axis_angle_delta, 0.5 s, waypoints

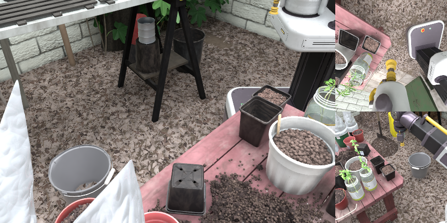R 336 470 1002, 0 0 -100, 0 -100 0, 40. Camera 618 1261 1314, 1 -76 -65, -100 -1 -1

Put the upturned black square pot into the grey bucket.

position: 2.1 3.4 -0.5
